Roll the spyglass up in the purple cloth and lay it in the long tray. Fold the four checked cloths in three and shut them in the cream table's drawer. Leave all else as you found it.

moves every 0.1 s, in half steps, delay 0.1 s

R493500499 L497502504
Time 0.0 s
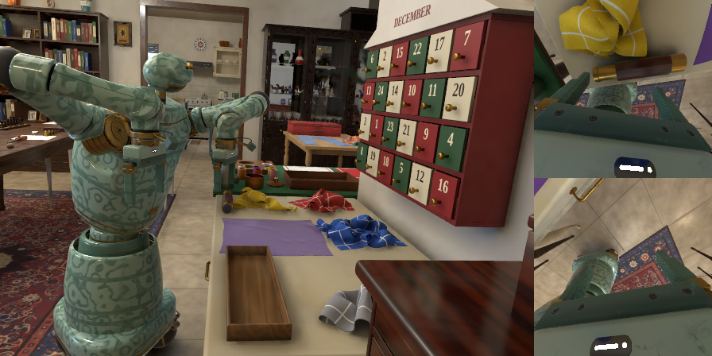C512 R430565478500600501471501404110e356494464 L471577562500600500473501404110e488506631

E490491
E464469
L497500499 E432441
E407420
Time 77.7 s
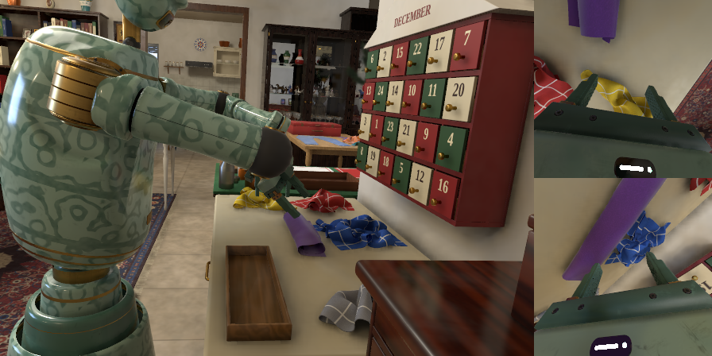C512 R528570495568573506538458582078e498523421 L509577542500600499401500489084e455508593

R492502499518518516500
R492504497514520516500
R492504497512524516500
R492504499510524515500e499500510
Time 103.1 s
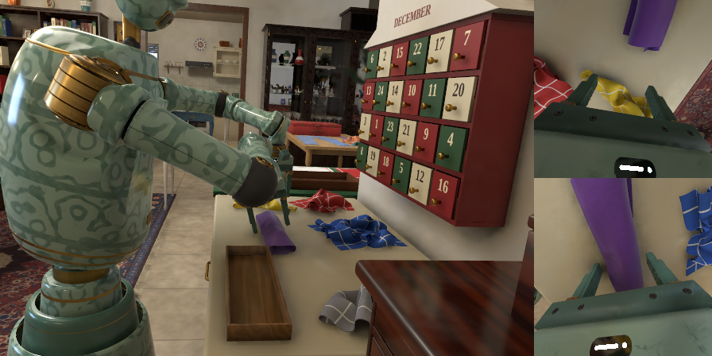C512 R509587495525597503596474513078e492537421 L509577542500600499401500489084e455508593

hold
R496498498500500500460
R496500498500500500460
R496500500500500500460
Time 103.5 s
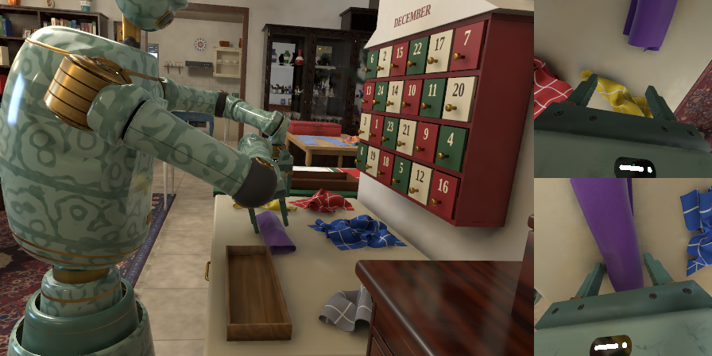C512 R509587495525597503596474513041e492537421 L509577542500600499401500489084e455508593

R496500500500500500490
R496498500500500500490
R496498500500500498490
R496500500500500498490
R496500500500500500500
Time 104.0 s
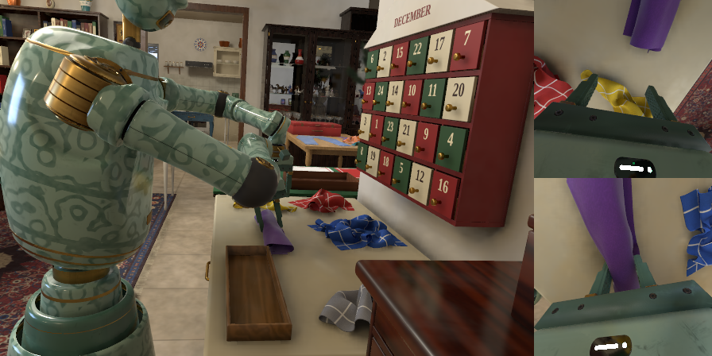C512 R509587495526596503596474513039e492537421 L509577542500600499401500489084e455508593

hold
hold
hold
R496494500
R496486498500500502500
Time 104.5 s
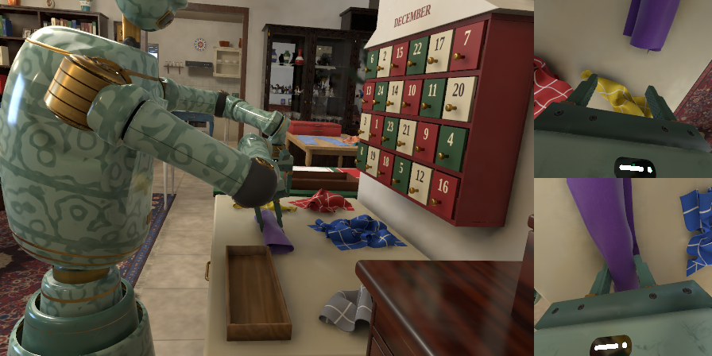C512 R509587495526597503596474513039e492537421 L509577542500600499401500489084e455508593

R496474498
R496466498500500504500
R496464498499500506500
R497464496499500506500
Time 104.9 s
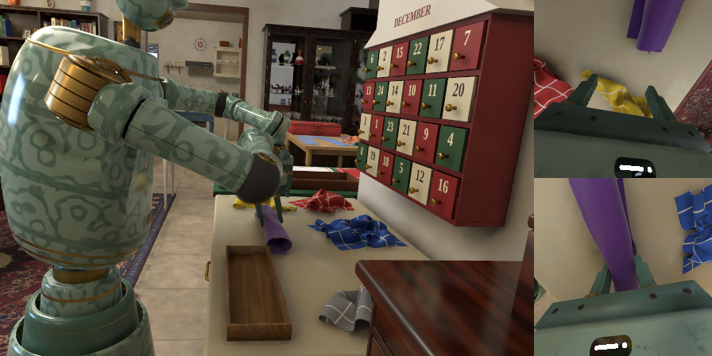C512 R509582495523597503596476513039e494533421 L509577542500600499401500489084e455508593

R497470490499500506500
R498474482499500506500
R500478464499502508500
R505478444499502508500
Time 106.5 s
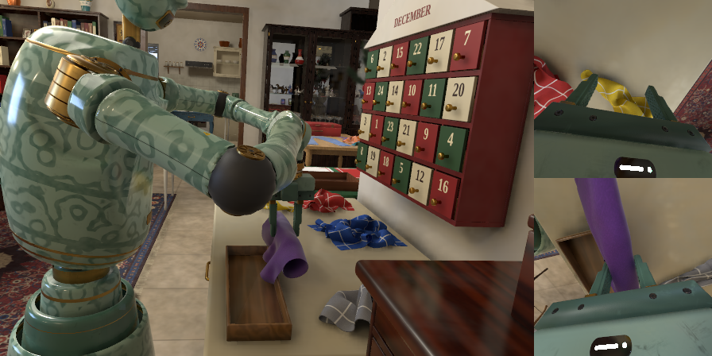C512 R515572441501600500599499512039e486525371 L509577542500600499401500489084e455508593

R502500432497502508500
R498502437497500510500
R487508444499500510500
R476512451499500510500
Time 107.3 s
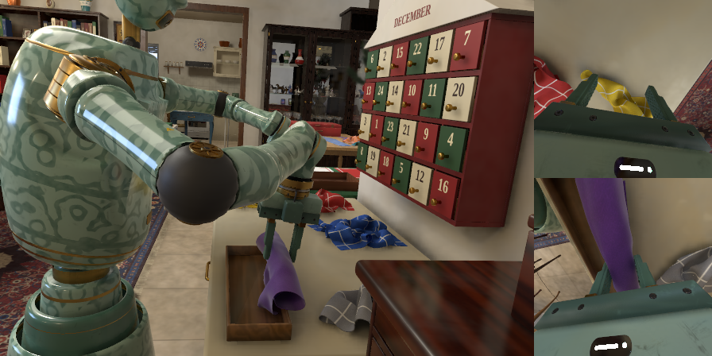C512 R509576421485599499598515511039e477524358 L509577542500600499401500489084e455508593

R460516495498500516500
R462518495498500516500
R468518496498500516500
R472520497498500514500
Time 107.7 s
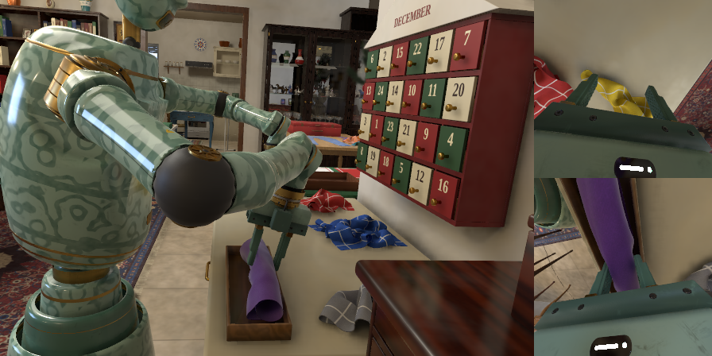C512 R501579420474597497596526511039e477525358 L509577542500600499401500489084e455508593

R474520499498500514500
R478518499499500512500
R486512498499500510500
R490510499
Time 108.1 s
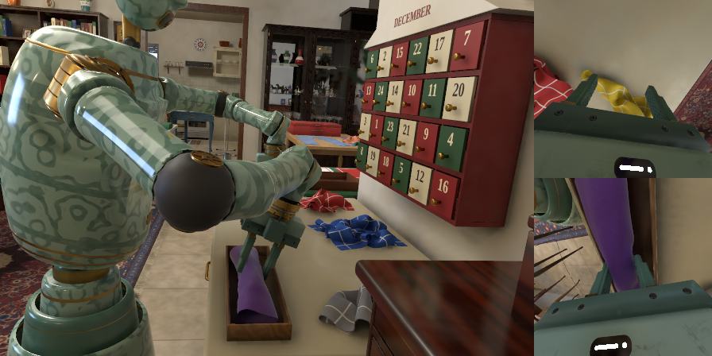C512 R497583420465594496593535510039e477527359 L509577542500600499401500489084e455508593

R494506499500500502500e510518519
hold
hold
hold
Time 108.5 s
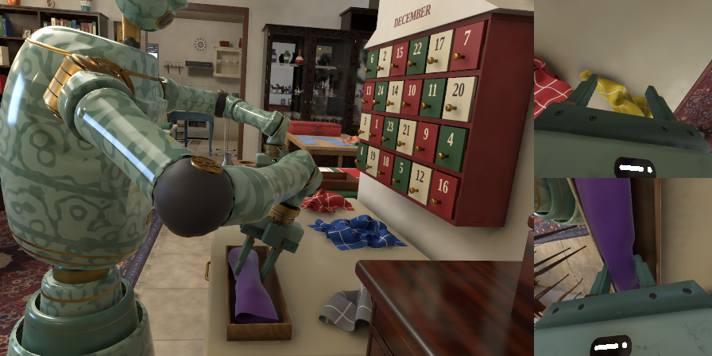C512 R496584420463593496592537510039e476528359 L509577542500600499401500489084e455508593

R500502500
R502504500500500496500
R502504500501500494500
R502506498
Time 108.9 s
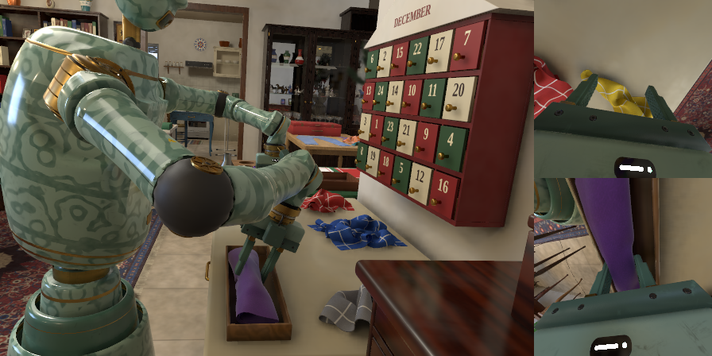C512 R497584420464593496593536510038e476528359 L509577542500600499401500489084e455508593

R500506498500500496500
hold
hold
hold
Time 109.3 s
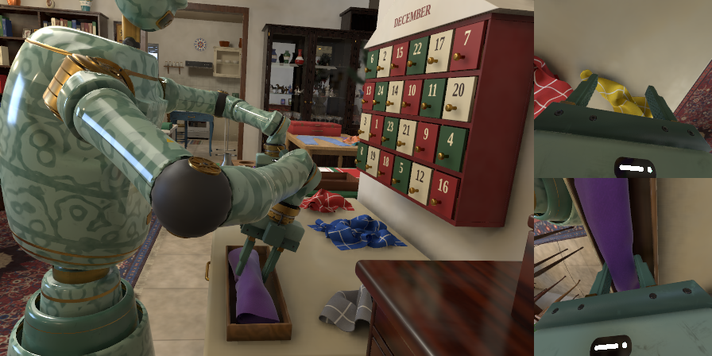C512 R497584420466594496593534510038e476528359 L509577542500600499401500489084e455508593

R498506500500500500514
hold
R498504500
hold
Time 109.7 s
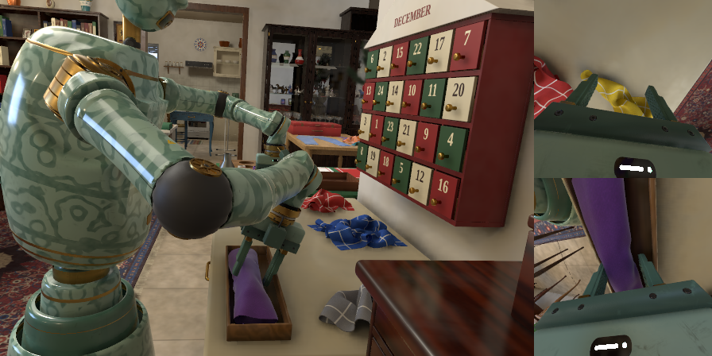C512 R497585420466594496593535510053e476529359 L509577542500600499401500489084e455508593

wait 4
R498502500
hold
hold
hold
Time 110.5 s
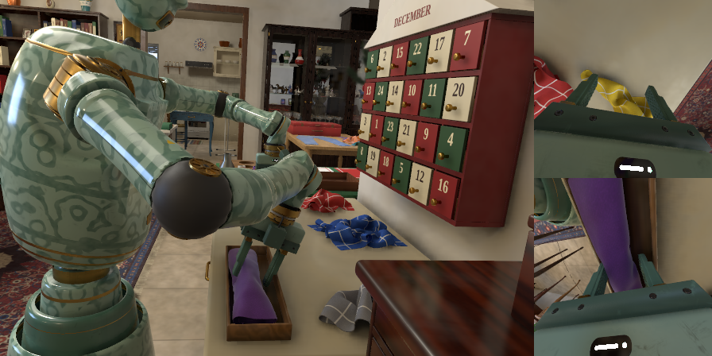C512 R497585420466594496593535510053e476529359 L509577542500600499401500489084e455508593

R498500500
R498496500500500498500
R500488500500500496500
R502480500
R506476501500500496500
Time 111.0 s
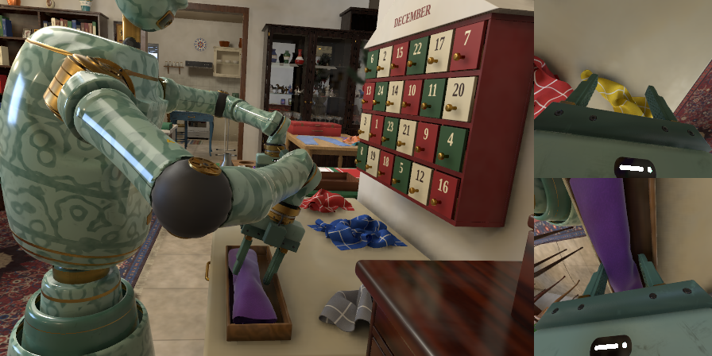C512 R498583420467594497594533511053e476527358 L509577542500600499401500489084e455508593

R508472501500500496500
R508470501500500496500
R510466501501500494500
R514464504501500488500
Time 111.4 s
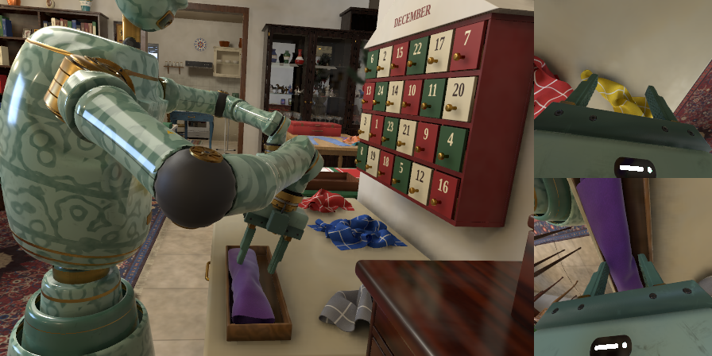C512 R500577420470595497595530511052e477523358 L509577542500600499401500489084e455508593

R520462504502502480500
R525460507503502476500
R525458509503500476500
R521466509502500480500
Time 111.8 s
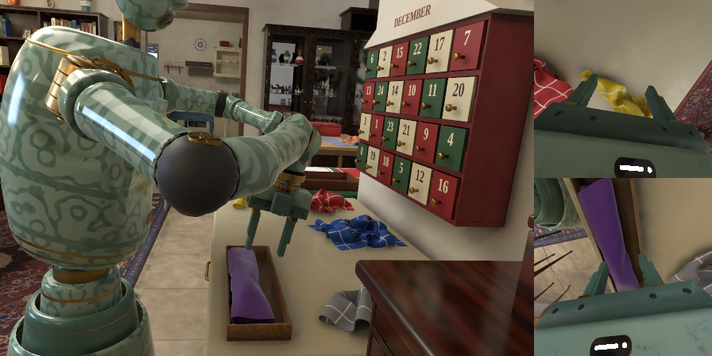C512 R505569421483599499598517510052e478519357 L509577542500600499401500489084e455508593

R513478506501500488500
R506488503501500494500
hold
hold
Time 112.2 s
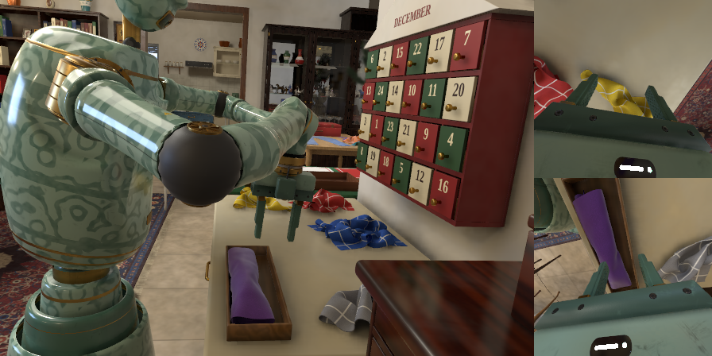C512 R508564422491600499599509511052e478518357 L509577542500600499401500489084e455508593

hold
R505504509500498500478 L503500494500496500460
R515504522500496498500 L509500489500494500460
R529508540500494498500 L520500482500490502460
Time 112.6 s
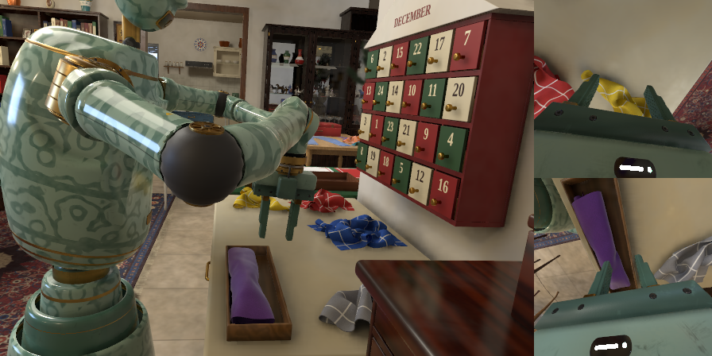C512 R509565424492600499599508512030e480518359 L510577541500600499401500487048e457508592

R542510554500494496500 L527500475500484502482
R549512560500492496500 L532500470500482500500
R549512562500490496500e542532586 L532500470500482500500
R547512562501490494500 L532500470500480500500
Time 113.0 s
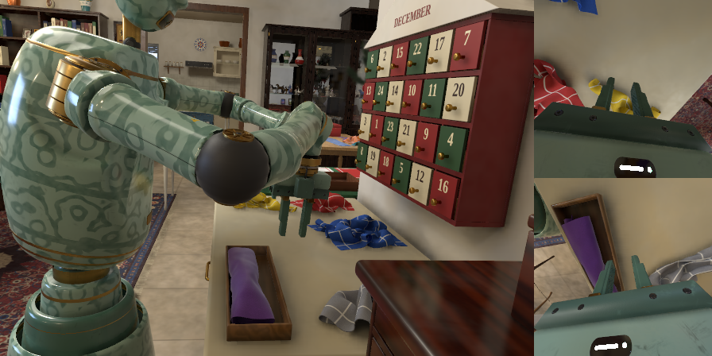C512 R520567436493600499598507518030e488521371 L517577536499600499403499475030e464508586

R545512562501490494500 L532500470500480500500
R543514560501490494500 L528500471500480500500
R541514558503490494500 L526500473500482500500
R537514557503490494500 L523500475500482500500
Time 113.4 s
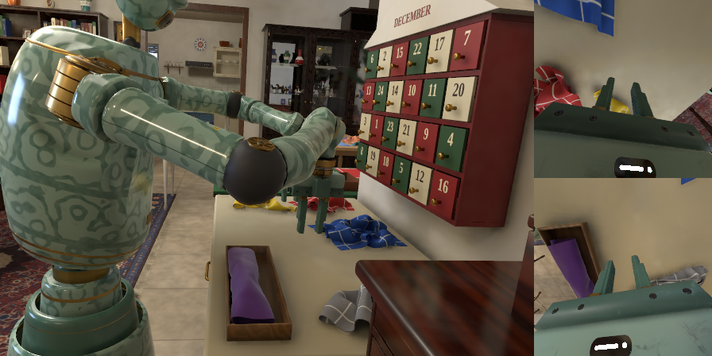C512 R530570448496600499597504525030e494525386 L524577530498600499408498461030e470508579

R536514553500492496500 L521500474500482500500
R532516552500494496500 L521500476500488500500
R530516550 L519502476
R526516548 L517504476
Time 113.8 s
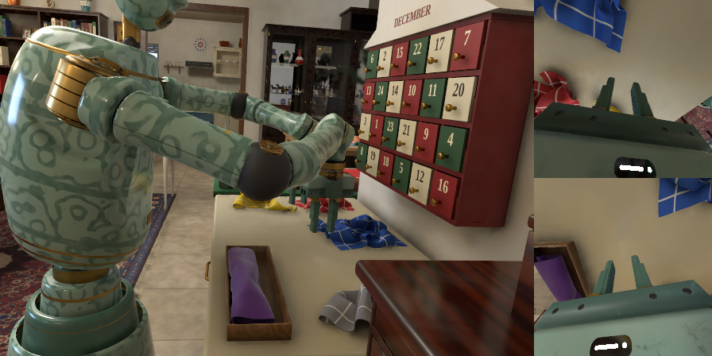C512 R538573459498600499596503529030e496527399 L529577525498600499412498453030e474508573

R526516548 L517508476
R525516545 L517510478
R523516543 L515510480
R519518541 L513510479
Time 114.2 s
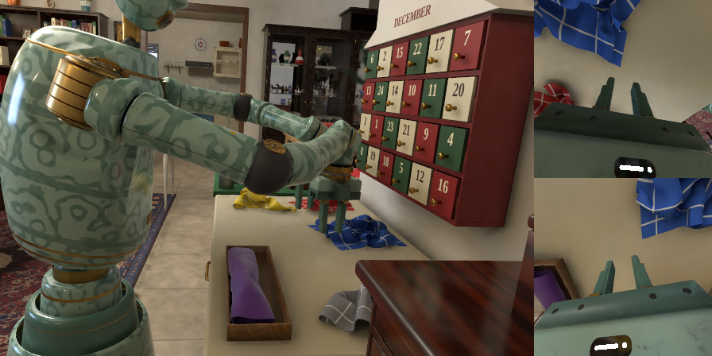C512 R545577469498600499596503529030e497527413 L533579520498600499411497454030e478509568

R515518540 L512512481
R512518536 L510514481
R508518531500500500500 L508514483
R501514522 L504510486
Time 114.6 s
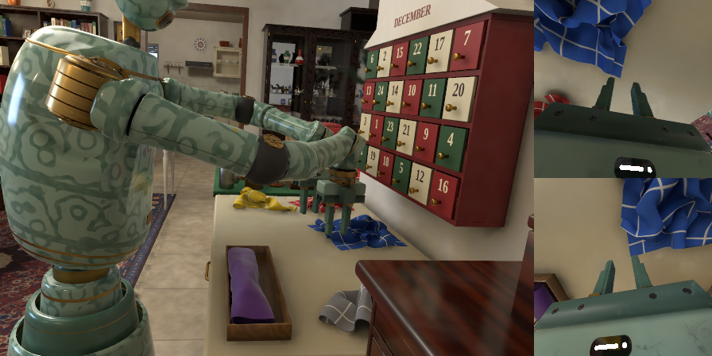C512 R549581477497600499596503529030e496526426 L536582516498600499411498454030e480511563

R495506511 L501506492
R492500501
hold
hold
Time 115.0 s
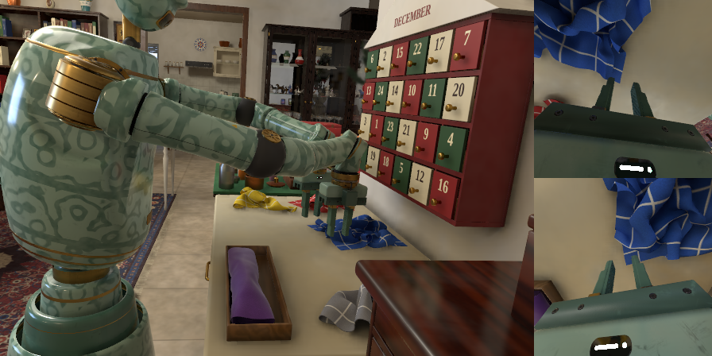C512 R551582480498600499596503529030e495525430 L537583515498600499411498454030e480512562

hold
L496498500
R487496494e499496524 L496496500e513508477
R487494494e504506519 Le514512482
R489496495e510514513 Le518522486
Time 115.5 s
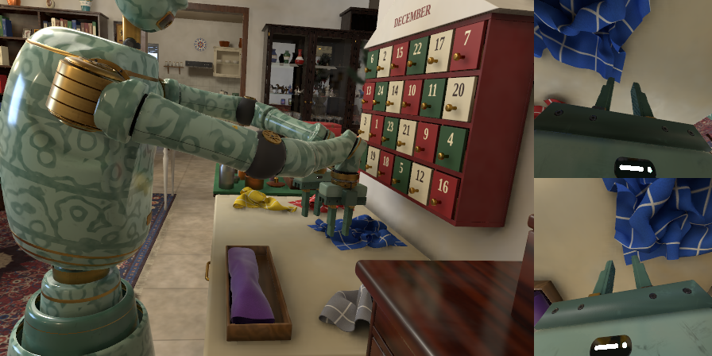C512 R551582479498600499596502529030e495525429 L537582515498600499411498454030e481511562

R490496497e515518512 Le519528490
R492498497e517522510 Le519530492
Re515520512 L498498500e519528490
R492498497e512516514 L498500502e518528488
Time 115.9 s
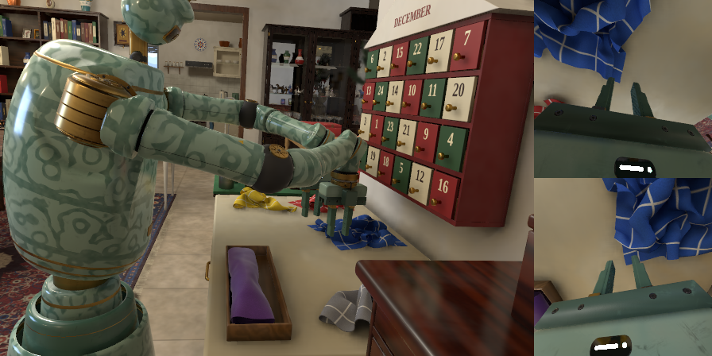C512 R551582479498600499596502529030e500532425 L537582515498600499411498454030e483514565

R492498497e508510517 L496502500e516526486
Re501504522
R492498497
hold
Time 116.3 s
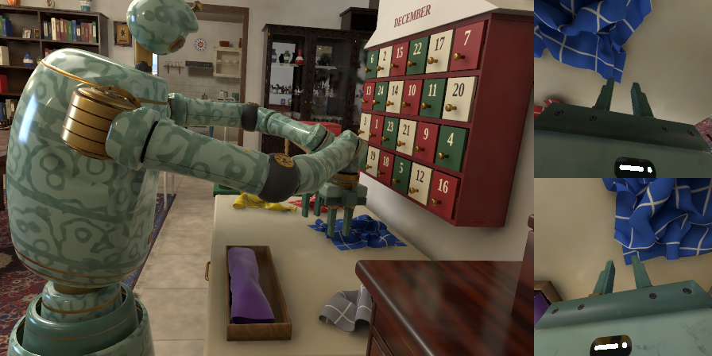C512 R551582479498600499596502529030e502535424 L537582515498600499411498454030e484516566

hold
hold
R492500497500502498500 L498502500
R496504498 L500506502
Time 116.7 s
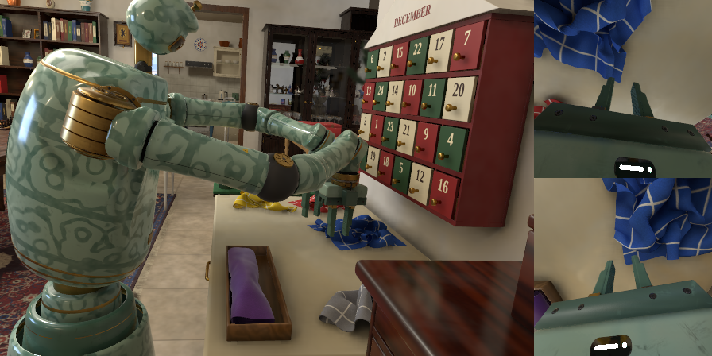C512 R551582480498600499596502529030e502535424 L537582515498600499411498454030e484516566

R500510496 L504514502
R505520495502502500500 L509524505
R507526495 L511530505502498498500
R503524494 L508530503
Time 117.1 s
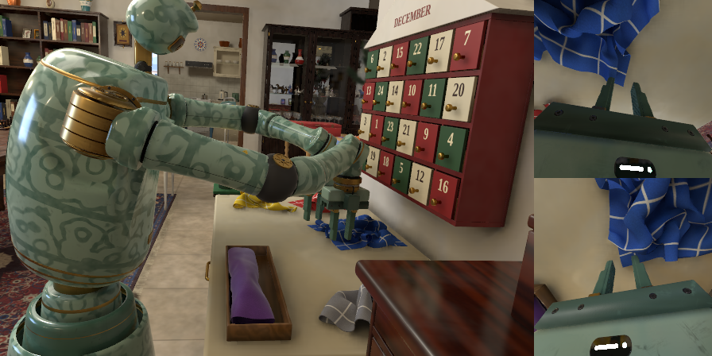C512 R553587479498600500596502527030e501536426 L540587516498600500412498453030e484519565

R497520496500502498500 L502524500
R493514495 L498520502
R490510497 L498514500
R490506497
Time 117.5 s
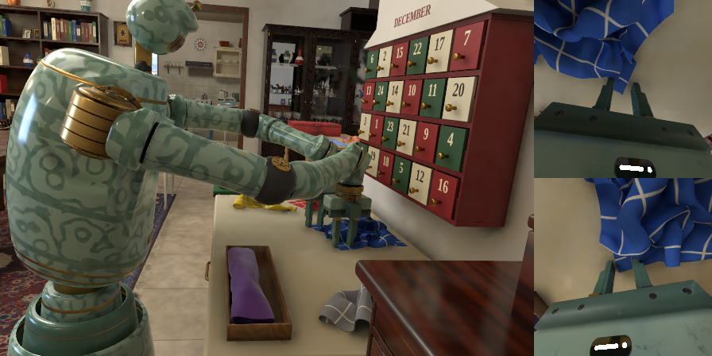C512 R554590479499600500596501527030e500537427 L540590516499600500412499453030e485521564

L496510501
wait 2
L498508500
R490502497 L498506500
hold
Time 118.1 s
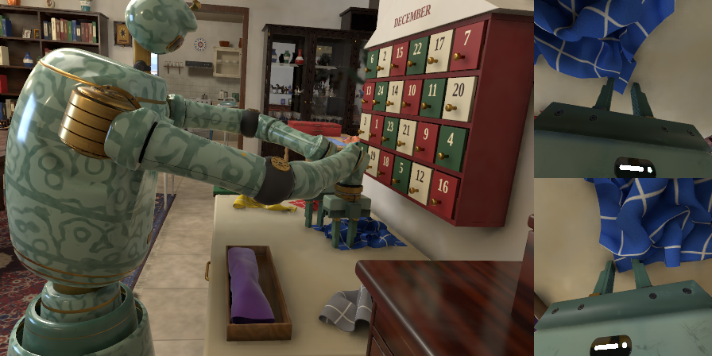C512 R554590479500600500596500527030e500537427 L540590516499600500412499453030e485521564

hold
R490502497500500502494 L496506501498500502494
hold
R489502495500502502494 L496506500500500500494
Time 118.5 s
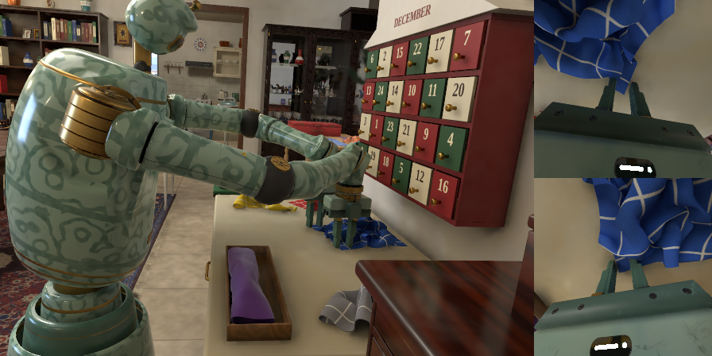C512 R555590479499600499596501527024e500537428 L541590516499600499412499453024e485521564

R489502495
R489502495502500500494 L494506499500500502494
hold
R488502497500500502495 L496506500500500502496
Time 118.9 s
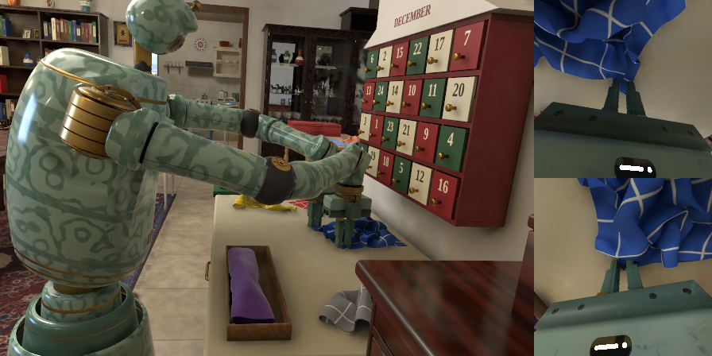C512 R554590479499600500596500526013e501537427 L541590516499600499412499453013e485521564

hold
R488502497500500500497 L494506499500500500497
hold
R491502495500500500497 L496506500500498500497
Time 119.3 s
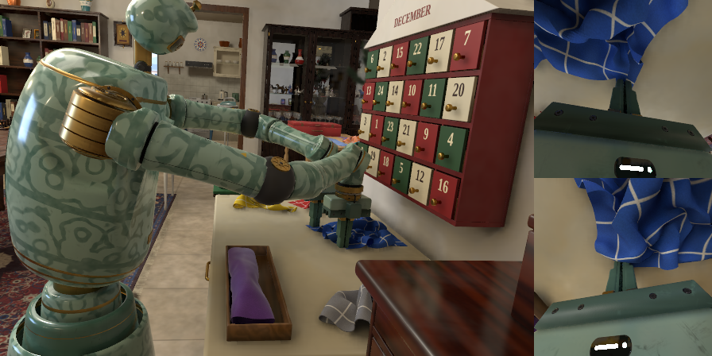C512 R554590479500600500596500526003e500537427 L541590516499600500412499453002e485521564

hold
hold
R491502495500500502504
hold
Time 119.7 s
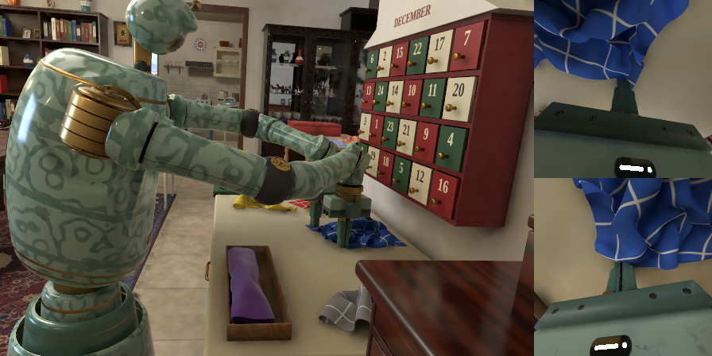C512 R554590479499600500596501527002e500537427 L541590516499600500412499452000e485521564

hold
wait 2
L488506497500500500534
L481506494
L479506491
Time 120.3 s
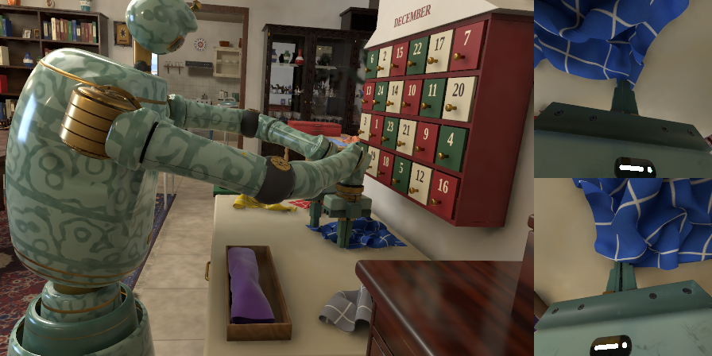C512 R554590479499600500596501527002e500537427 L539590516499600499412499452018e484521565

L483506492
L485506494
L490506497
hold
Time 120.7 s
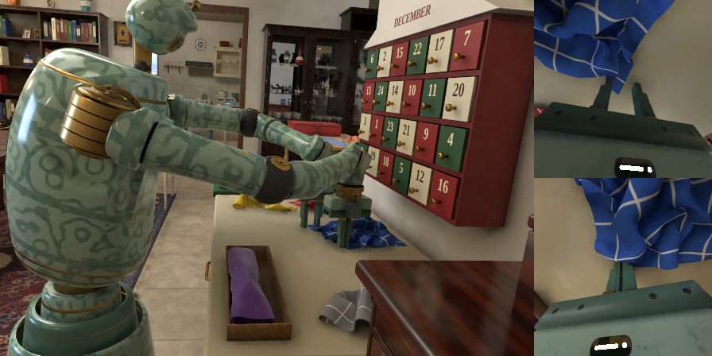C512 R554590479499600500596501527002e500537427 L537590515500600500412500452034e484521565

hold
L494502497
L492496497
L492488497
L492478497
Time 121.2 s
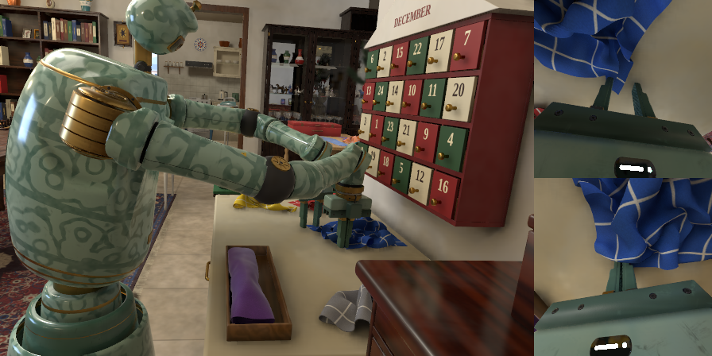C512 R554590479499600500596501527002e500537427 L537590514499600500412499452034e484520566

L490474497
L490476497
L492482497
L494488497
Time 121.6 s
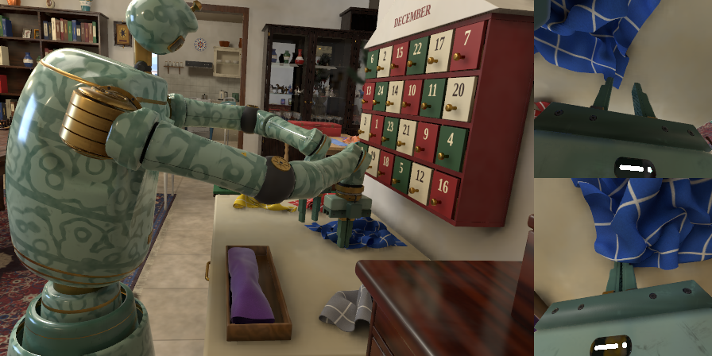C512 R554590479499600500596501527002e500537427 L535585514499600499412499452034e484517566

hold
hold
hold
hold
hold
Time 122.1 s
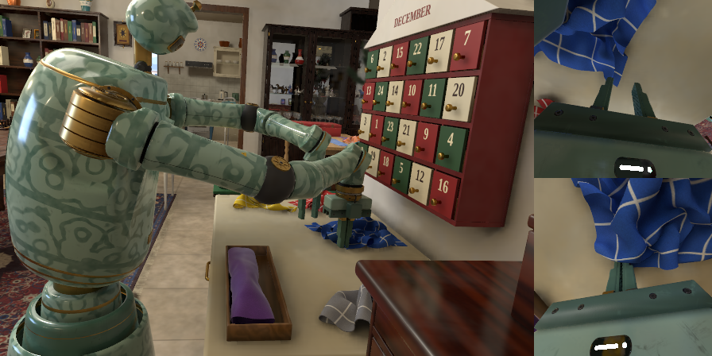C512 R554590479499600500596501527002e500537427 L535584514499600499412499452034e484516566

hold
L498502500
hold
L498500500
hold
L498500500500502500490
L500506502502504498500
L501510504503506494500
L503516508505512491500
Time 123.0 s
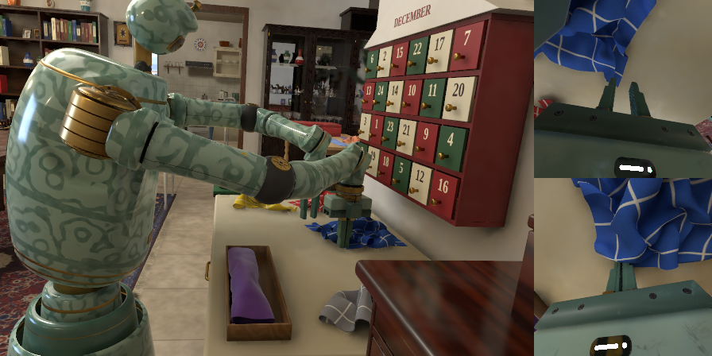C512 R554590479499600500596501527002e500537427 L536584514499600500412499453024e484517566

L505522511506516487500
L503522508506514487500
L500520504503510490500
L498516500
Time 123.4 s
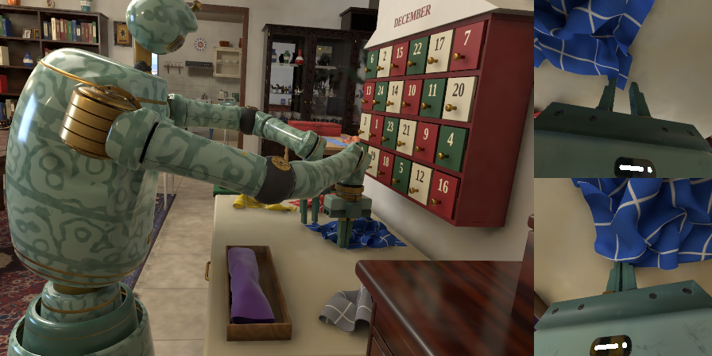C512 R554590479499600500596501527002e500537427 L537588516508600503408509463024e483520568

L498514500
L498508500
hold
L498502500
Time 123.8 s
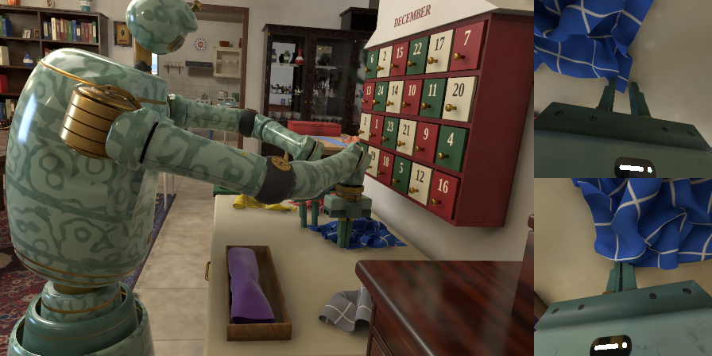C512 R554590479499600500596501527002e500537427 L537591516509600503407510464024e482521568

hold
hold
L496502500
L496504500
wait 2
L496504500502500500494
hold
L498504500500500500494
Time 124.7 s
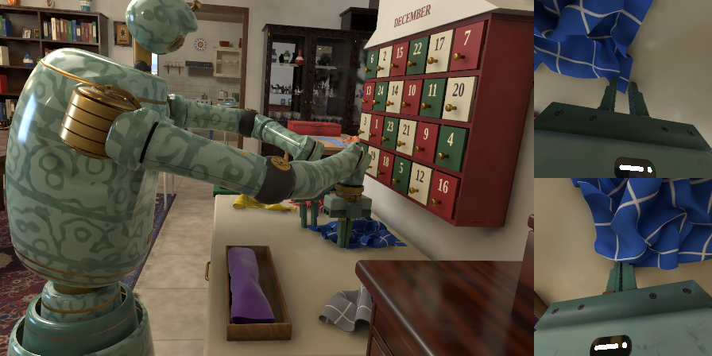C512 R554590479499600500596501527002e500537427 L537591516509599504407510464018e483521568

L498504500500500500494
L496504500500500500494
hold
R488502497 L498504500500500500497
